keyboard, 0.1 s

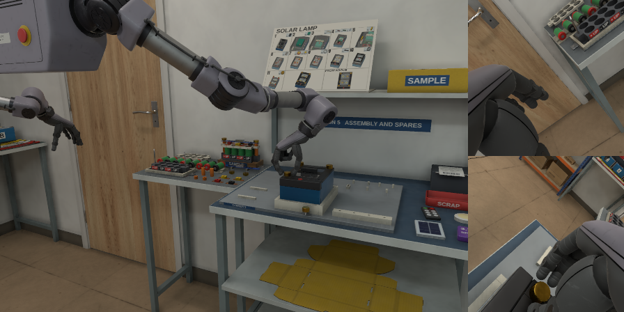R 166 323 1112, 0 100 0, -95 0 31, 27, tips 15 26 124, 22 68 125, 5 68 125, -11 40 66, -27 38 59. L -690 273 1410, 0 100 0, -48 0 -88, 96, tips 15 12 123, 26 -105 124, 5 -106 125, -16 -106 122, -40 -102 103. Base. Camera 451, -1 23 97, 100 3 0

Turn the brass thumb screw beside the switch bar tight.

R> d1 s1 x6 thumb 0 4 0 index 0 -3 0 middle 0 -4 1
